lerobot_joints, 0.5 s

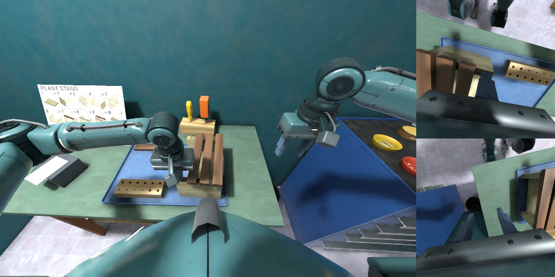R joints 91 62 -81 124 96 -98 64, 366 -236 245, 0 1 -100, 2 100 1, 50. L joints 76 36 -85 124 77 -93 85, 344 94 146, 3 -1 -100, 3 100 -1, 0. Torso joints 406. Base. Head 0 45. Camera 108 0 557, 71 0 -71, 0 -100 0
{"right_j1.pos": 91.4, "right_j2.pos": 61.7, "right_j3.pos": -81.1, "right_j4.pos": 124.0, "right_j5.pos": 96.5, "right_j6.pos": -97.5, "right_j7.pos": 63.7, "right_grip.pos": 45, "left_j1.pos": 76.0, "left_j2.pos": 35.9, "left_j3.pos": -85.1, "left_j4.pos": 123.8, "left_j5.pos": 77.5, "left_j6.pos": -92.8, "left_j7.pos": 85.4, "left_grip.pos": 0, "t1.pos": 406.2, "forward.pos": 0.0, "left.pos": 0.0, "turn_left.pos": 0.0, "pan.pos": 0.0, "tilt.pos": 45.1}

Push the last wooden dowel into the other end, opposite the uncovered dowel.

{"right_j1.pos": 91.6, "right_j2.pos": 61.7, "right_j3.pos": -81.0, "right_j4.pos": 124.0, "right_j5.pos": 96.7, "right_j6.pos": -97.7, "right_j7.pos": 63.7, "right_grip.pos": 45, "left_j1.pos": 79.0, "left_j2.pos": 37.9, "left_j3.pos": -82.0, "left_j4.pos": 123.3, "left_j5.pos": 83.3, "left_j6.pos": -95.1, "left_j7.pos": 78.8, "left_grip.pos": 42, "t1.pos": 405.3, "forward.pos": 0.0, "left.pos": 0.0, "turn_left.pos": 0.0, "pan.pos": 0.0, "tilt.pos": 45.1}
